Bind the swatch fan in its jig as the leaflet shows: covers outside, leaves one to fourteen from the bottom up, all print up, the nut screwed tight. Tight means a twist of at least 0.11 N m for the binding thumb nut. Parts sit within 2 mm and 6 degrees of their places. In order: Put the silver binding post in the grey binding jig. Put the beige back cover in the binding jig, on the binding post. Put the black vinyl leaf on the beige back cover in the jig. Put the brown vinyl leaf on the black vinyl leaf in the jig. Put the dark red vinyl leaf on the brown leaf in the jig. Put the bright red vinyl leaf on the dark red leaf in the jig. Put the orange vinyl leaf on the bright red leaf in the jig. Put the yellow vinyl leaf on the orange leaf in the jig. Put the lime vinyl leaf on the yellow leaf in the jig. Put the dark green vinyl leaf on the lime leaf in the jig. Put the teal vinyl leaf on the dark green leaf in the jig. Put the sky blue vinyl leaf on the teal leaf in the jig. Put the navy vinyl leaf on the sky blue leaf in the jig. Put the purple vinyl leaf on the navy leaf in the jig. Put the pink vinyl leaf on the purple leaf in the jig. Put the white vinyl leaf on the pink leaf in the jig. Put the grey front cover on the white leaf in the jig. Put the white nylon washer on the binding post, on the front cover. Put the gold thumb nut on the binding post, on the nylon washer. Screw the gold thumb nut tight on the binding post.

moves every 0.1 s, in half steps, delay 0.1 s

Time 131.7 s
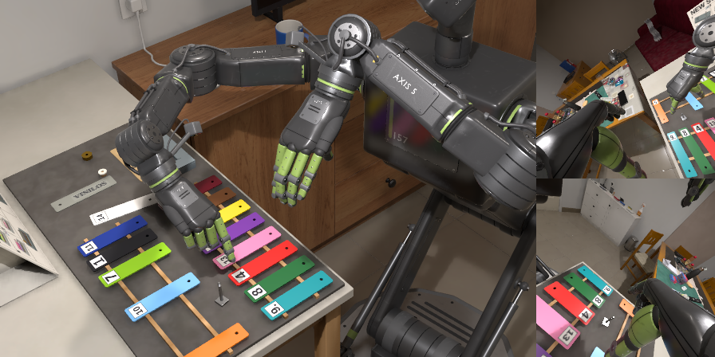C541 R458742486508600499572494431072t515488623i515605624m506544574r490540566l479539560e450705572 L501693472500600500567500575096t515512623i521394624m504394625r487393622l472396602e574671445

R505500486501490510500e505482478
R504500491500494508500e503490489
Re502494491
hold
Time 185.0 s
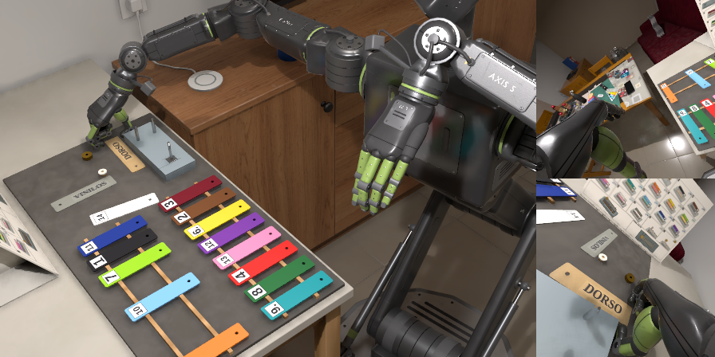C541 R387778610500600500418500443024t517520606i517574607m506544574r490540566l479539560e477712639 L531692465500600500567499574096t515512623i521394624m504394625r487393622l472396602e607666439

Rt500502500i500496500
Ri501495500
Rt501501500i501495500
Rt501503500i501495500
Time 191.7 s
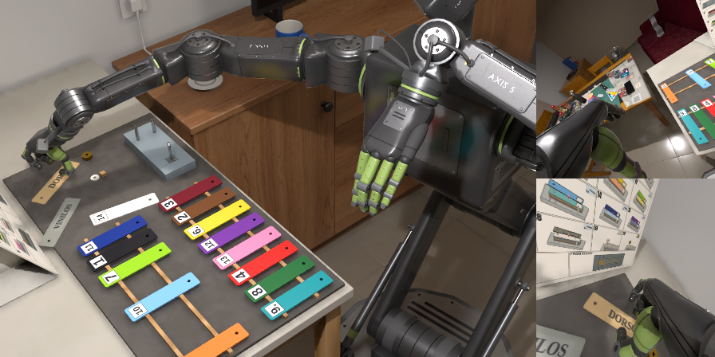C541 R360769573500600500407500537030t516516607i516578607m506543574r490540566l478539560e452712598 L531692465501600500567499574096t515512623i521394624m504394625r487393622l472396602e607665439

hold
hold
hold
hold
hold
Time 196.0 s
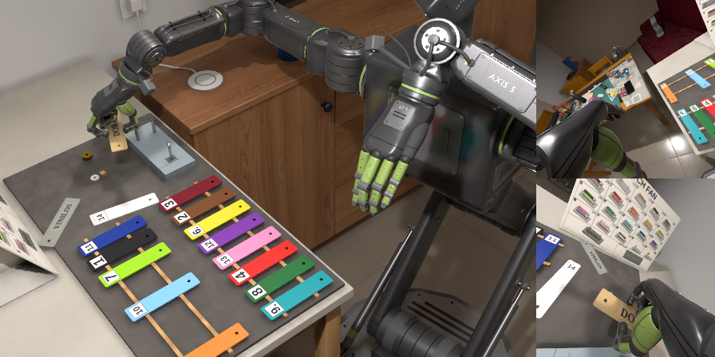C541 R400754586500600501405500469019t517523607i517569608m506545562r490542556l478541551e479712641 L531692465501600500567499574096t515512623i521394624m504394625r487393622l472396602e607666439

R577500526500464498500
R570504524500466498500
R559506520500470498500
R538508513500482498500
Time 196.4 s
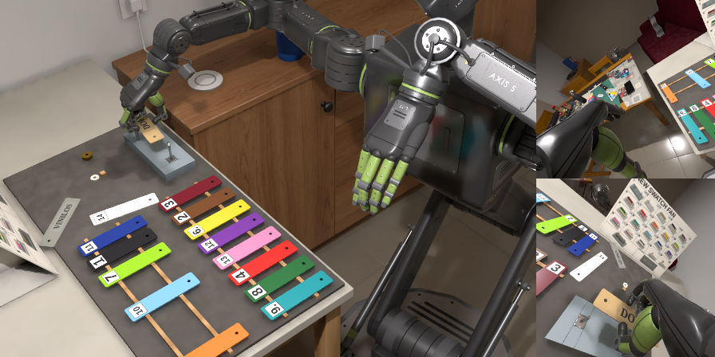C541 R417754592499600501417500444019t517523607i517569608m506545562r490542556l478541551e496715651 L532692465500600500567499574096t515512623i521394624m504394625r487393622l472396602e607666439

R520508507500490498500
R509504502
hold
R501498498
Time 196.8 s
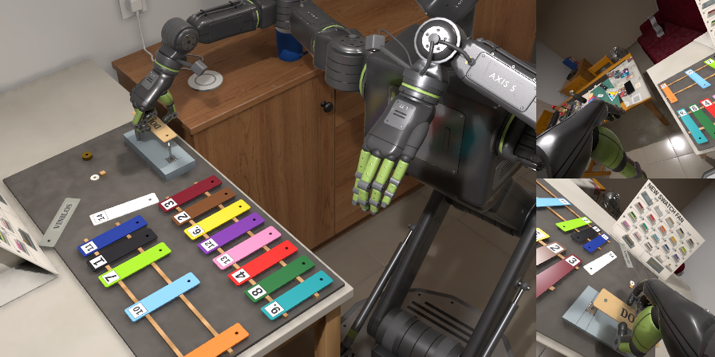C541 R420756593500600500420500440019t517523607i517569608m506545562r490542556l478541551e499715652 L531692465500600500567499574096t515512623i521394624m504394625r487393622l472396602e607665439

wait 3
R500498498
R499500496
hold
hold
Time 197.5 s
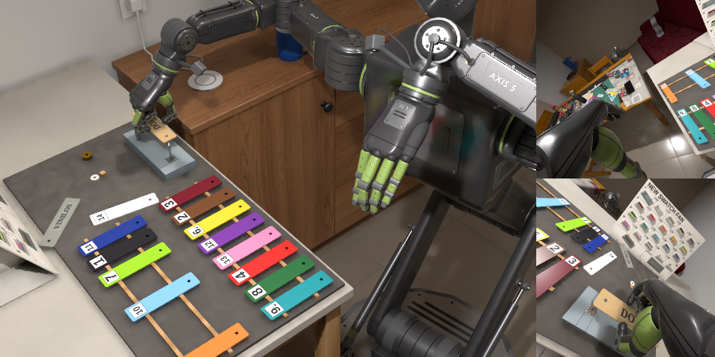C541 R420756593500600500420500440019t517523607i517569608m506545562r490542556l478541551e498715652 L531692465500600500567499574096t515512623i521394624m504394625r487393622l472396602e607665439

hold
Re500518498
Re499536496
Re496542493
R502498500e496540493
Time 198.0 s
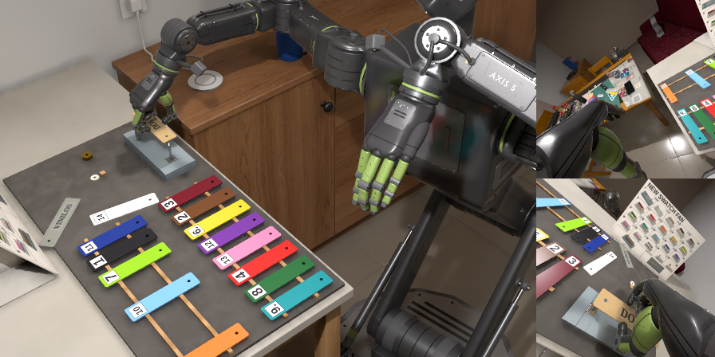C541 R420756592500600500420500440019t517523607i517569608m506545562r490542556l478541551e498721651 L531692465500600500567499574096t515512623i521394624m504394625r487393622l472396602e607665439

Re496540491
R502496500e495542489
Re495542487
Re492542484
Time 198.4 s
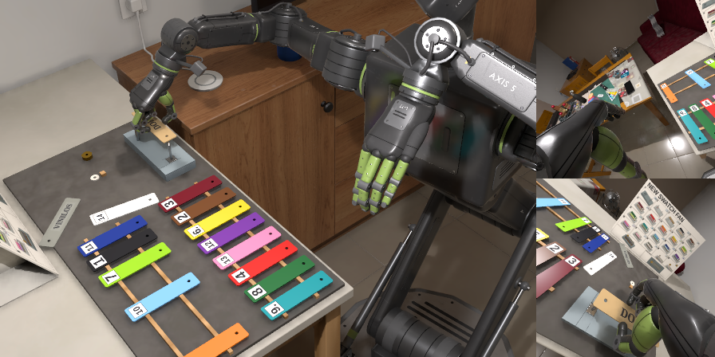C541 R420756593500600500420500440019t517523607i517569608m506545562r490542556l478541551e497728649 L531692465500600500567499574096t515512623i521394624m504394625r487393622l472396602e607665439

Re491542482
Re493544481
Re493544479
Re491532482
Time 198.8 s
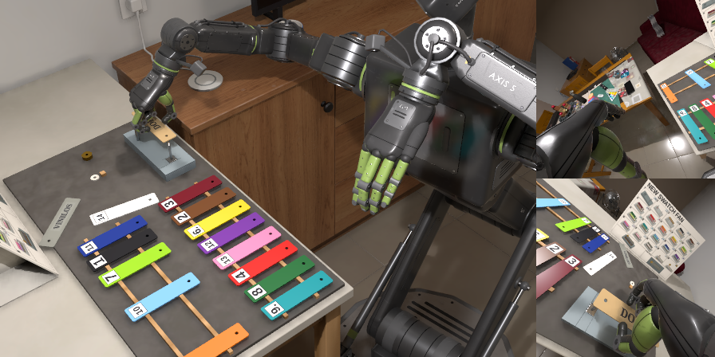C541 R420756593500600500420500440019t517523607i517569608m506545562r490542556l478541551e495740644 L531692465500600500567499574096t515512623i521394624m504394625r487393622l472396602e607665439

hold
hold
hold
hold
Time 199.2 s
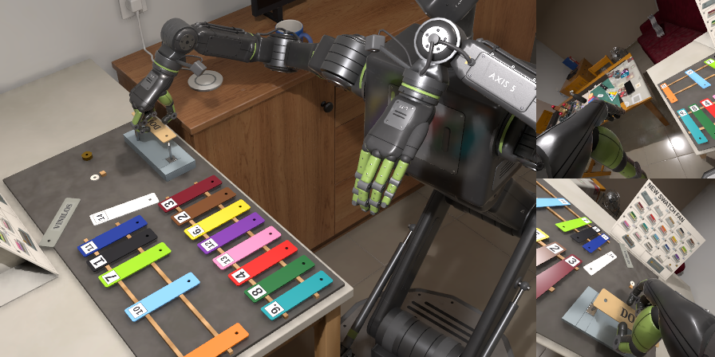C541 R420756593500600500420500440019t517523607i517569608m506545562r490542556l478541551e495741643 L531692465500600500567499574096t515512623i521394624m504394625r487393622l472396602e607665439

hold
R502502500504502507500
R503508497507502513500
R505510497
R503508497
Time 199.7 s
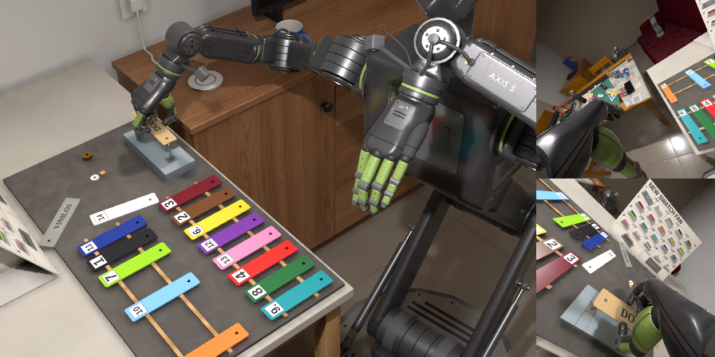C541 R420758592495600504420498441019t517523607i517569608m506545562r490542556l478541551e497742644 L531692465500600500567499574096t515512623i521394624m504394625r487393622l472396602e607665439

R502510500
R502512500
R501512498e505512497
R501510498
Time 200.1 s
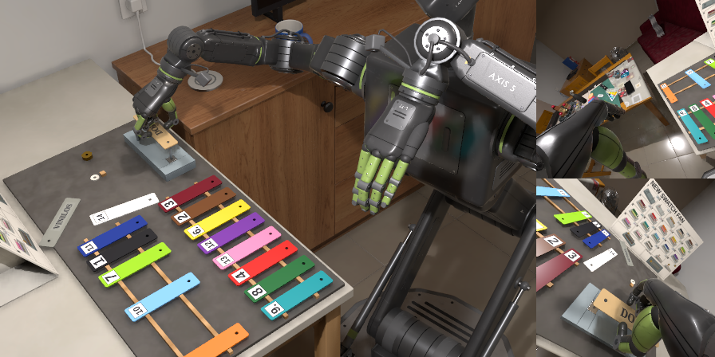C541 R420761592495600504419498441019t517523607i517569608m506545562r490542556l478541551e498744643 L531692465500600500567499574096t515512623i521394624m504394625r487393622l472396602e607665439

R502506500
R500504502500500502500
R500504500
R501506498
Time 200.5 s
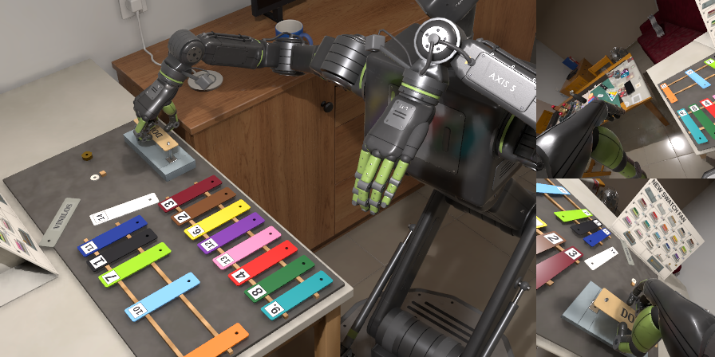C541 R420762593494600504420497441019t517523607i517569608m506545562r490542556l478541551e499744643 L531692465500600500567499574096t515512623i521394624m504394625r487393622l472396602e607665439

hold
hold
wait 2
R502498500
hold
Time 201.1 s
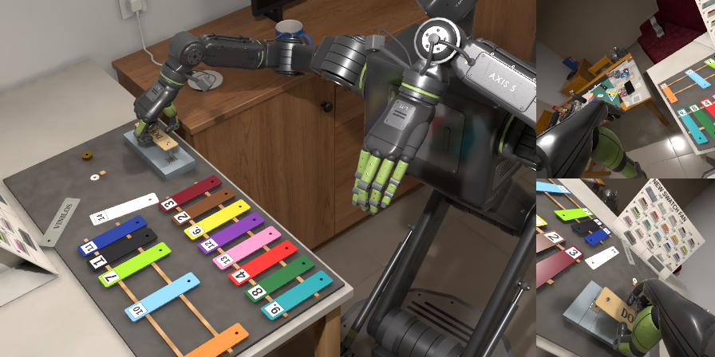C541 R420763592494600504420497441019t517523607i517569608m506545562r490542556l478541551e499745643 L531692465500600500567499574096t515512623i521394624m504394625r487393622l472396602e607665439

hold
hold
R501504498
R501510498
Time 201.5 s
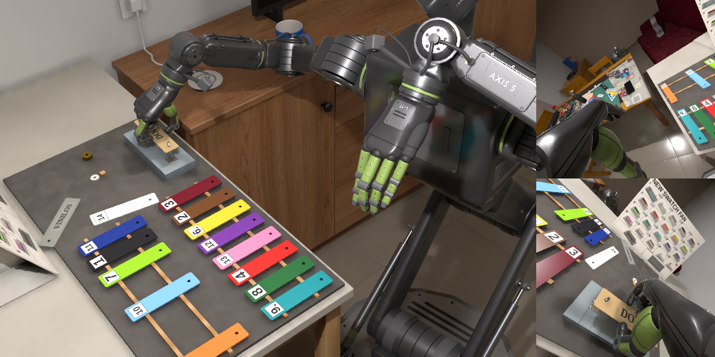C541 R420763593494600504420497441019t517523607i517569608m506545562r490542556l478541551e499745643 L531692465500600500567499574096t515512623i521394624m504394625r487393622l472396602e607665439

R502520500
R502526500
R502528500
R502524500e507512496
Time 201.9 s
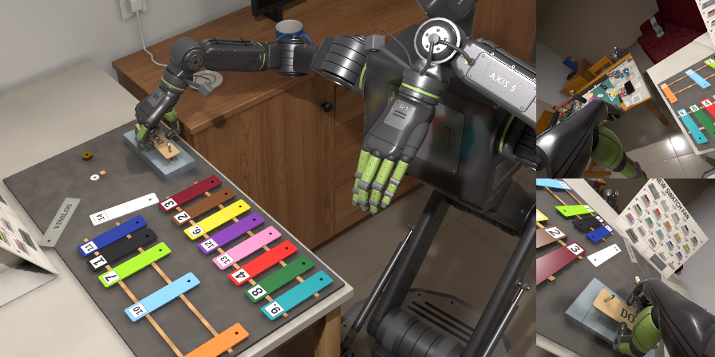C541 R420768592494600504420497441019t517523607i517569608m506545562r490542556l478541551e501746644 L531692465500600500567499574096t515512623i521394624m504394625r487393622l472396602e607665439

R502516500
R500508498
hold
hold
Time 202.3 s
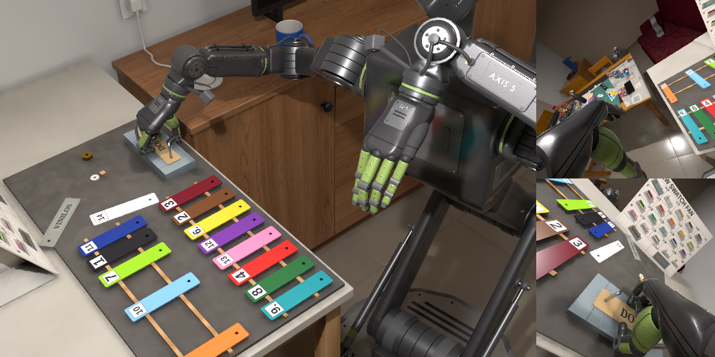C541 R420772592494600504420497441019t517523607i517569608m506545562r490542556l478541551e502747643 L531692465500600500567499574096t515512623i521394624m504394625r487393622l472396602e607665439

R502498500
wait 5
Rt500503499i501496498r500501500
Rt501500500i500499500r500500499
Rt500498500i500502500r500499500
Rt499495501i499505500r500499500
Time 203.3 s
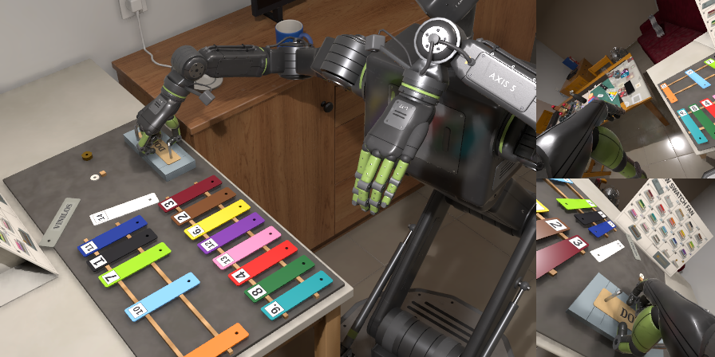C541 R420772593494600504420497441020t517523607i517569608m506545562r490542556l478541551e502747643 L531692465500600500567499574096t515512623i521394624m504394625r487393622l472396602e607665439

Rt498492501i499510500m500499503r500499502l500499501
Rt498494500i499507499m500499506r500499503l501497503
Rt499497499r500499507l501498505
Rt500500499m500500506
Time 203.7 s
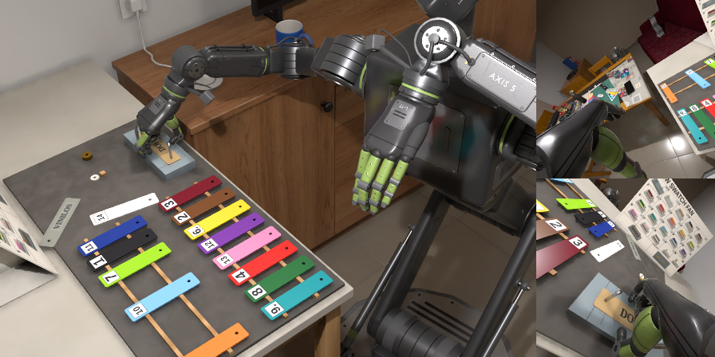C541 R420772593494600504419497441030t515516607i516578608m506544566r490540558l478539553e502747643 L531692465500600500567499574096t515512623i521394624m504394625r487393622l472396602e607665439

Rm500500506l500500502
Rr500500502l500500502
Rm500500503r500500502
R504498499r500500502
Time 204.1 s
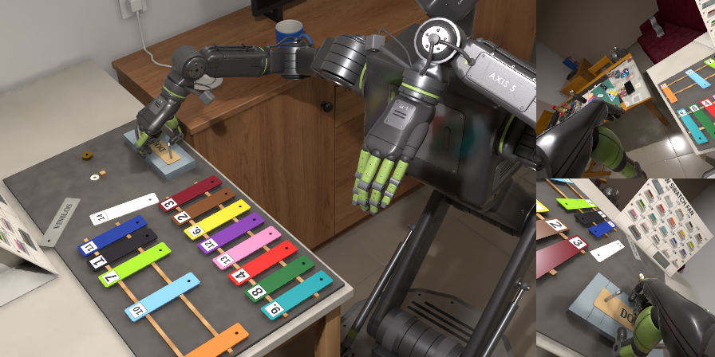C541 R420772593494600504419497441030t516516607i516578607m506544573r490540564l479539557e502747643 L531692465500600500567499574096t515512623i521394624m504394625r487393622l472396602e607665439

Rr500500502l500500502
hold
hold
R500490500499500496500t502512500i502489501m500500501
R500484498496498493500
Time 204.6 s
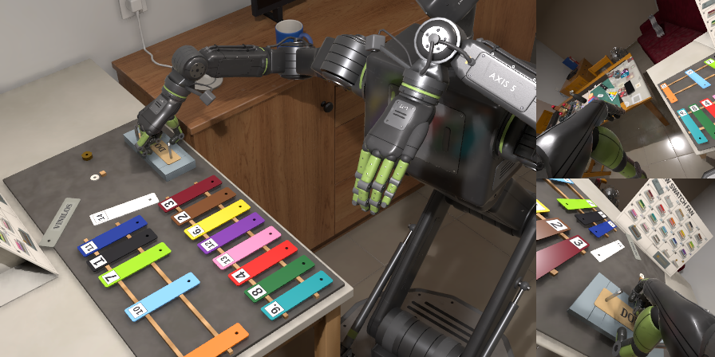C541 R420772593494600503419497441030t516516607i516578607m506544574r490540566l478539559e502747643 L531692465500600500567499574096t515512623i521394624m504394625r487393622l472396602e607665439

R498478490496494491500i501488500
R495474481496488493500t501506500i501488500
R490480468497478495500i500492500e465484490
R489490457500470498500t500502499i501495500e460484487
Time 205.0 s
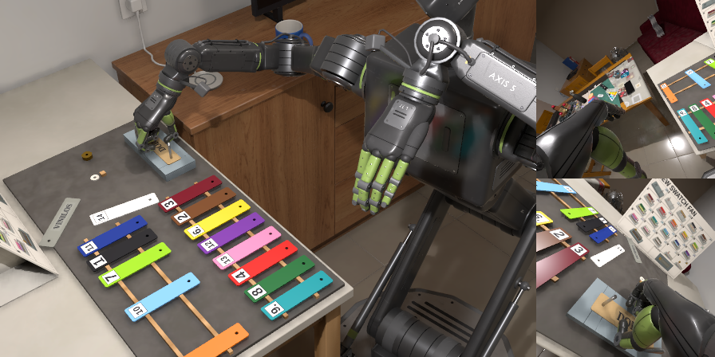C541 R419768590500600500424500435009t518529607i518562608m506544574r490540566l478539559e496743642 L531692465500600500567499574096t515512623i521394624m504394625r487393622l472396602e607665439

R487494450500466500500t500506499i501497499e458478488
R487498448500466500500t500500499e455472486
R486498446500464500500t500500499i501495498m500500498r500500498l501500499e455468485
R487498448500464500500t500502500i500499500m500499500r499500500l501500501e453456485
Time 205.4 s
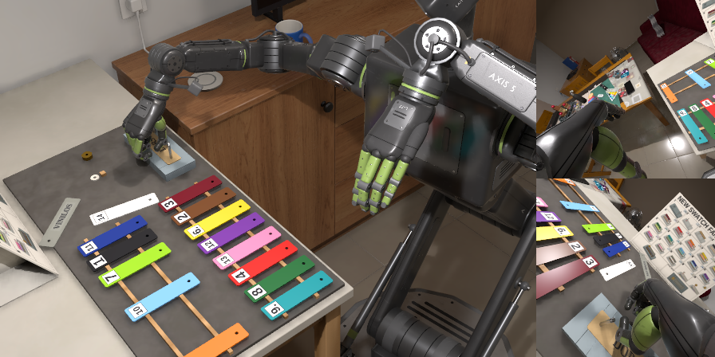C541 R416767579500600500443501418003t518532606i519558607m506544574r490540566l478539559e486737640 L531692465500600500567499574096t515512623i521394624m504394625r487393622l472396602e607665439

R487496448500464500500e453442487
R489498449500464500500t500504500m500500501r500500501l500500501e452434483
R489498449498464500500t500500499i500499500e453430479
R487498450498464500500t500502499i500497499m500500498r500500499l500500499e449426468
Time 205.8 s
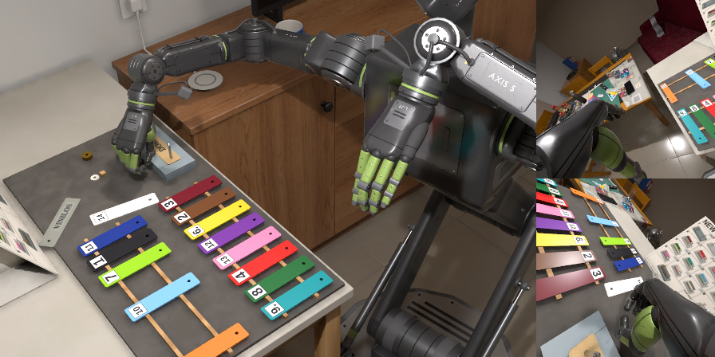C541 R413767568501600501467501405000t518535606i519557607m506543574r490540566l479539560e475723636 L531692465500600500567499574096t515512623i521394624m504394625r487393622l472396602e607665439

R487498448500464500500t500499500i500499500m499500500r500501500l500501500e448424457
R487496450500466500500t500503499i500498499m500500499r500500499l500500499
R487496450500466500500t500501501i500502501m500500501r500500501l500500501
R487496448498464500500e454448431
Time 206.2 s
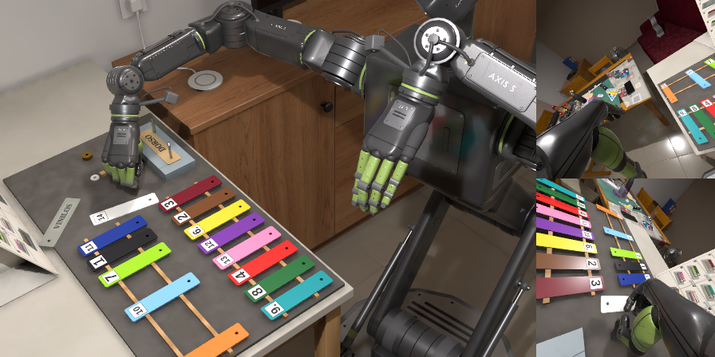C541 R410767557500600501494501400000t518536605i519555607m506543573r490540565l478539559e464706624 L531692465500600500567499574096t515512623i521394624m504394625r487393622l472396602e607665439

R489496447498464500500e457468426
R489498449500464498500e463486425
R489496447500464500500
R489498447500464500500
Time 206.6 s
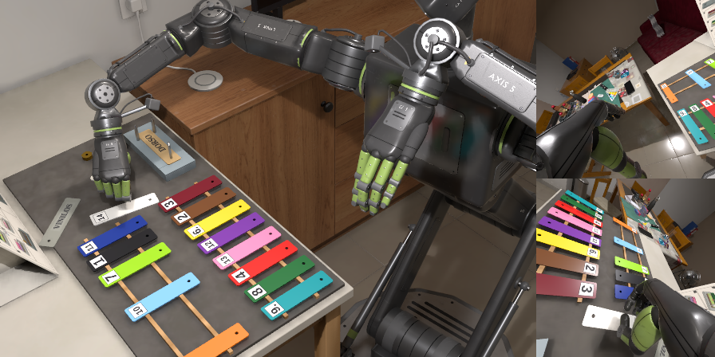C541 R406767545501600501521501402000t518536606i519557608m506543574r490540566l478539560e455702607 L531692465501600500567499574096t515512623i521394624m504394625r487393622l472396602e607665439

R489496447498464500500e472508414
R489496449500466500500e476524413
R490498451500466500500
R491498455500468500500
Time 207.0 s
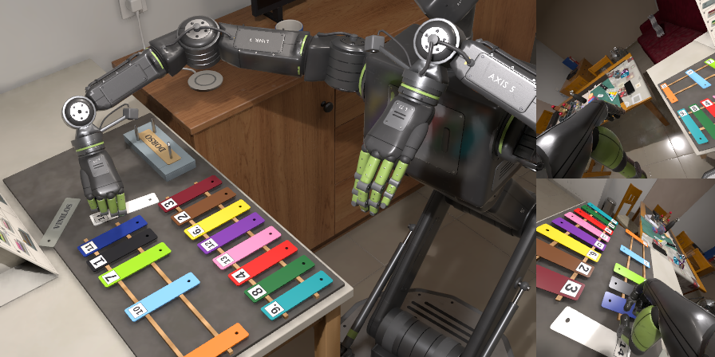C541 R403767534500600500546500411000t518536606i519557608m506543574r490540566l478539560e450705588 L531692465501600500567499574096t515512623i521394624m504394625r487393622l472396602e607665439

R494496467500476500500
R499496478500486500500
R502498491500494500500
hold
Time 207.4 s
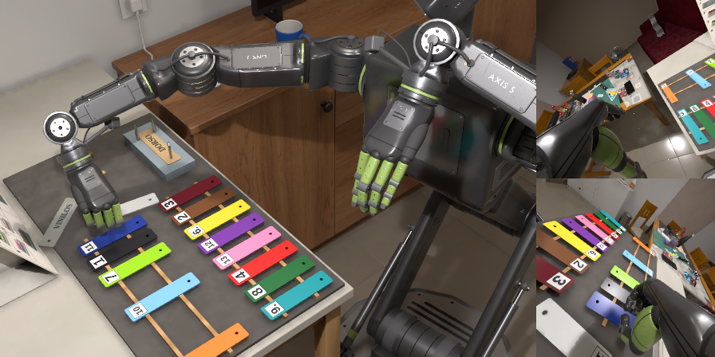C541 R401767527500600500559500420000t518536606i519557608m506543574r490540566l478539560e449708575 L531693465501600500567499574096t515512623i521394624m504394625r487393622l472396602e607665439

R502496501
hold
hold
hold
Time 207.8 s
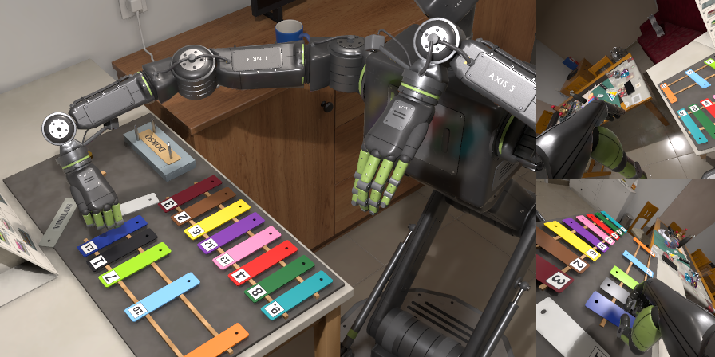C541 R401767527500600500560500420000t518536606i519557608m506543574r490540566l478539560e449708575 L531692465501600500567499574096t515512623i521394624m504394625r487393622l472396602e607665439

hold
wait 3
R505496503
hold
hold
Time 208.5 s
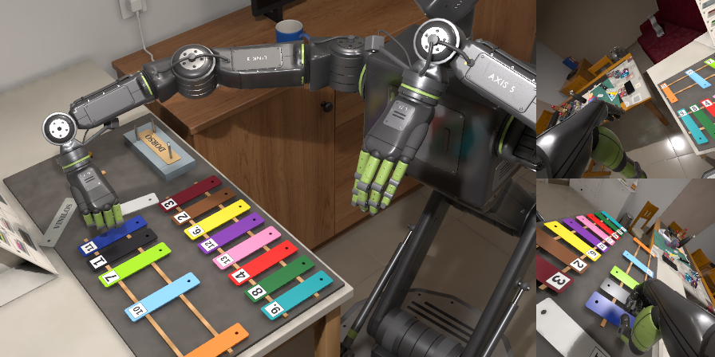C541 R401767527500600500560500420000t518536606i519557608m506543574r490540566l478539560e449708576 L531692465501600500567499574096t515512623i521394624m504394625r487393622l472396602e607665439

hold
R503510495e499516496
R502522491500500502500e501526487
R502532493e500528485
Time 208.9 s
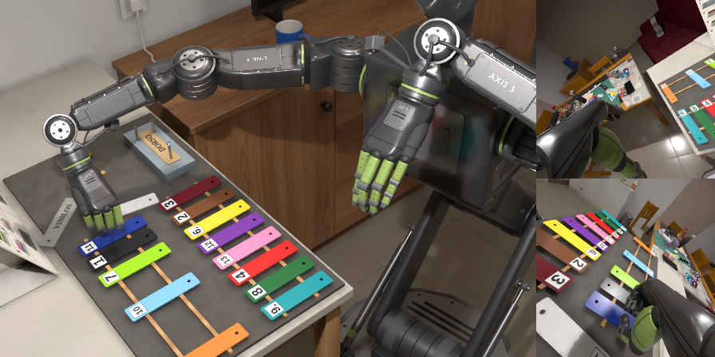C541 R401769527500600500560500420000t518536606i519557608m506543574r490540566l478539560e449709576 L531692465500600500567499574096t515512623i521394624m504394625r487393622l472396602e607665439

R504532493e501526487
R503524497
R504514499
R504504501
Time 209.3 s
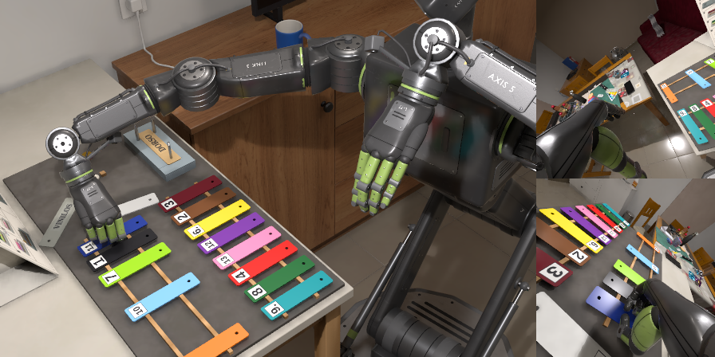C541 R401775526500600500559500420000t518536606i519557608m506543574r490540566l478539560e450714573 L531693465501600500567499574096t515512623i521394624m504394625r487393622l472396602e607665439

Ri499501501
R502500501
hold
hold
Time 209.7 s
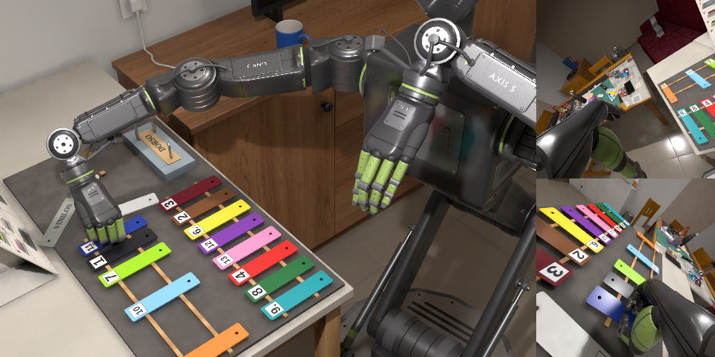C541 R401775526500600500560500420000t518537606i519556607m506543574r490540566l478539560e450715573 L531692465500600500567499574096t515512623i521394624m504394625r487393622l472396602e607665439

Ri499502501
hold
R500500502i499502502
R499500504
R498500509
R496500509
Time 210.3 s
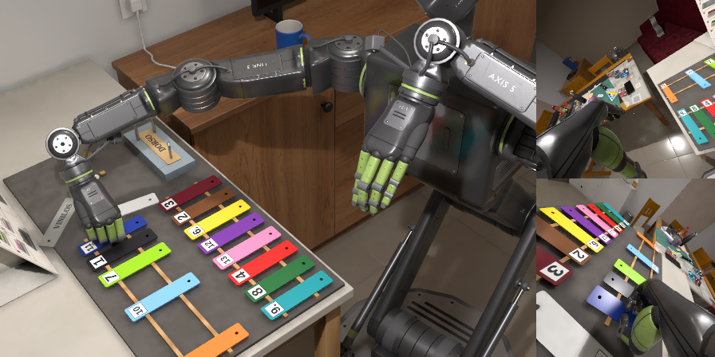C541 R401775526500600500559500420000t518537606i518557608m506543574r490540566l478539560e450715572 L531692465501600500567499574096t515512623i521394624m504394625r487393622l472396602e607665439

R498500509
R500502506
hold
hold
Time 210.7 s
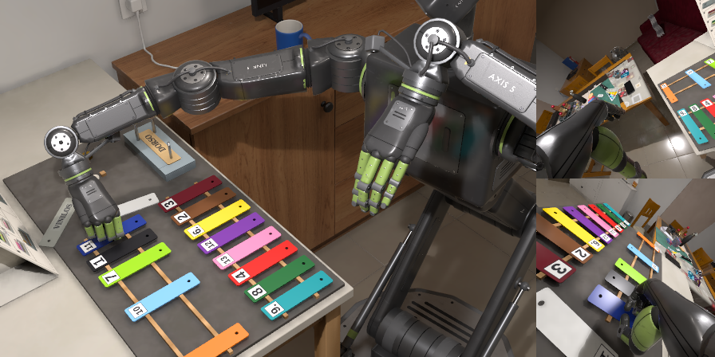C541 R400775527500600500559500420000t518537606i518558608m506543574r490540566l478539560e450716571 L531692465501600500567499574096t515512623i521394624m504394625r487393622l472396602e607665439

hold
hold
R502494501
R502486501
R502472501
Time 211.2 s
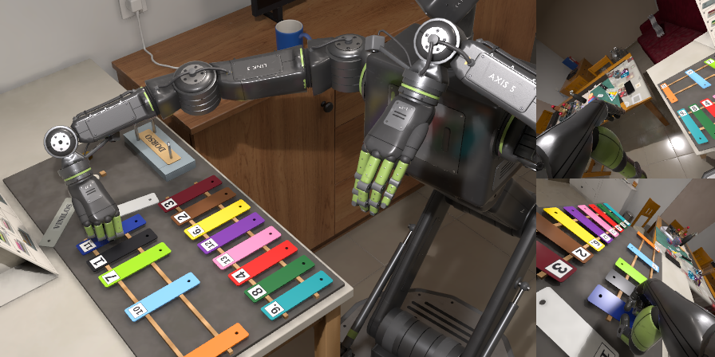C541 R400775527500600500560500420000t518537606i518558609m506543574r490540566l478539560e450715572 L531692465501600500567499574096t515512623i521394624m504394625r487393622l472396602e607665439

R502460501i500499499
R504464501
R504476501
R504488501
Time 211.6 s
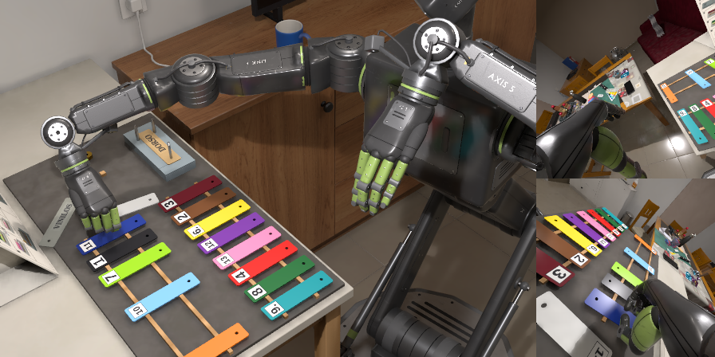C541 R400768528499600500560500420000t518536607i518557608m506543574r490540566l478539560e450712574 L531692465500600500567499574096t515512623i521394624m504394625r487393622l472396602e607665439

hold
R502496500
hold
hold
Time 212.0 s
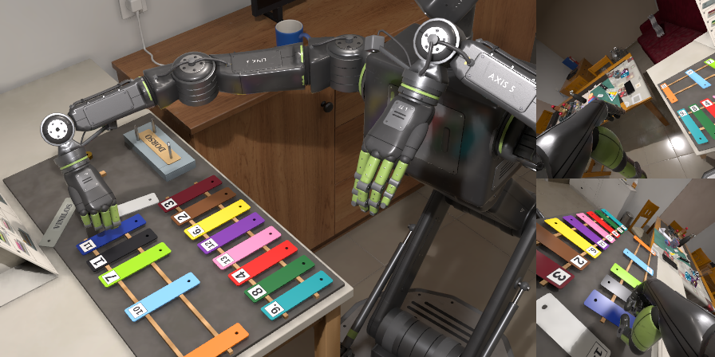C541 R400767528500600500560500420000t518536607i518557608m506543574r490540566l478539560e450712573 L531692465501600500567499574096t515512623i521394624m504394625r487393622l472396602e607665439

hold
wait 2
R504492501t499488500i498512500
R506486499t499484500i498517499
R513480493t499485500i498516499
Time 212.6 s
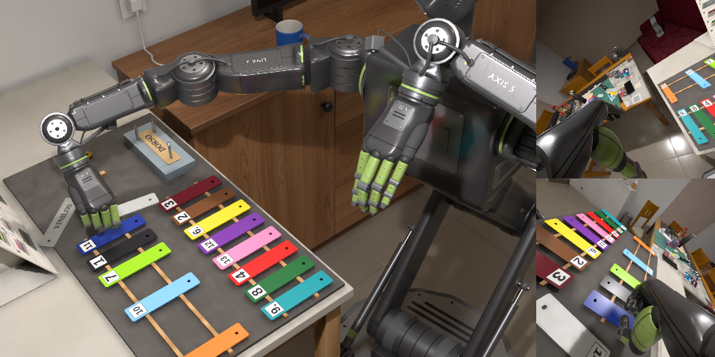C541 R400767528500600500560500420007t517531607i518563608m506543574r490540566l478539560e450712574 L531692465501600500567499574096t515512623i521394624m504394625r487393622l472396602e607665439

R522482482t499491501
R536496470t500496500
R548506461500502500500
R543510465
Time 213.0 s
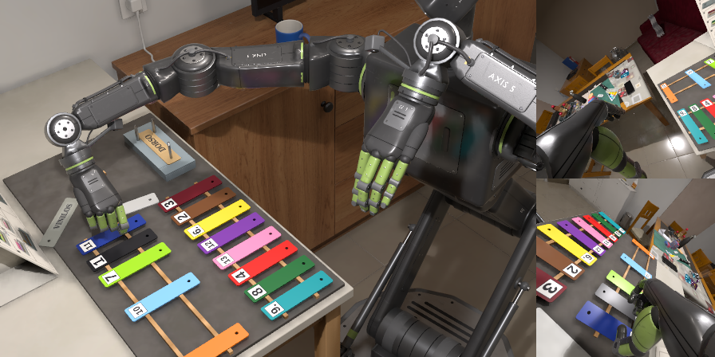C541 R405765523500600501559501420025t517519607i516575607m506543574r490540566l478539560e449709578 L531692465501600500567499574096t515512623i521394624m504394625r487393622l472396602e607665439

R529508474
R516504488
hold
hold
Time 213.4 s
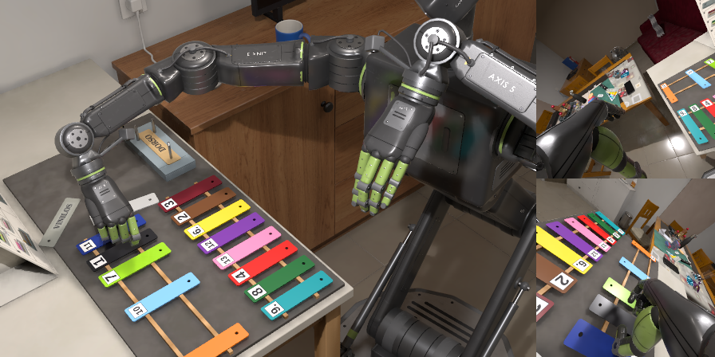C541 R410767518500600501559501419026t517519607i516575607m506543574r490540566l478539560e449710582 L531692465501600500567499574096t515512623i521394624m504394625r487393622l472396602e607665439

R504496501
hold
hold
hold
R502506500
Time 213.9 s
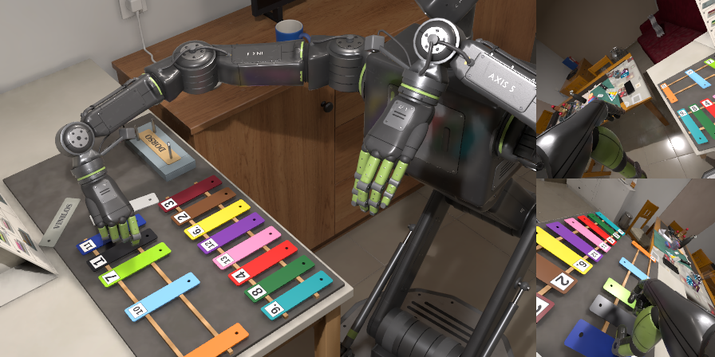C541 R410767518500600500559500419026t517519607i516575607m506543574r490540566l478539560e449710582 L531692465501600500567499574096t515512623i521394624m504394625r487393622l472396602e607665439

R501514498
R503522495498498500500
R503528497e497512488
R502526500e499506490
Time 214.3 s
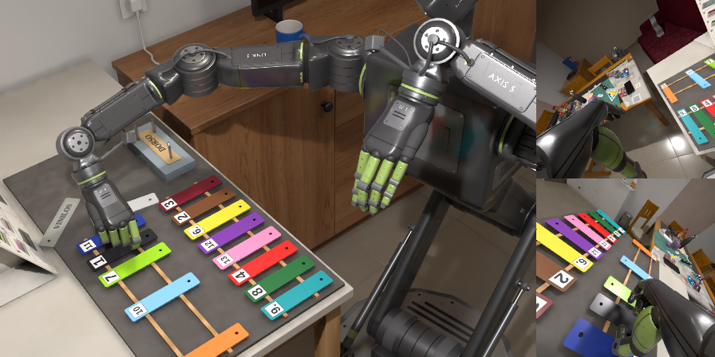C541 R410771517500600500560500420026t517519607i516575607m506543574r490540566l478539560e449712580 L531692465501600500567499574096t515512623i521394624m504394625r487393622l472396602e607665439

R502518500
R504512499
R504508499
hold
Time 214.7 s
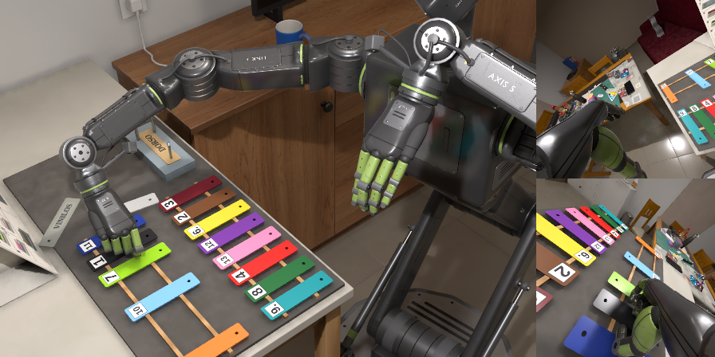C541 R410776517500600500559500420026t517519607i516575607m506543574r490540566l478539560e449713580 L531692465501600500567499574096t515512623i521394624m504394625r487393622l472396602e607665439

R502500500t499500500
hold
hold
Rt500502500i500498501
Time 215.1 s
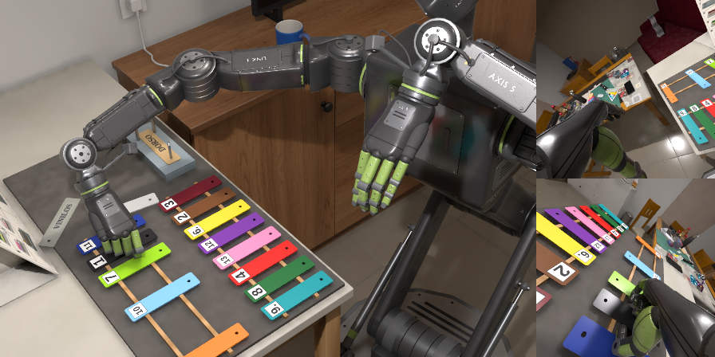C541 R410776517500600500559500420025t516519606i516575607m506543574r490540566l478539560e449713579 L531692465500600500567499574096t515512623i521394624m504394625r487393622l472396602e607665439

Rt501505500i501496501
Ri501495500
Ri501495500
Ri500495500
Rt500497500i499500500
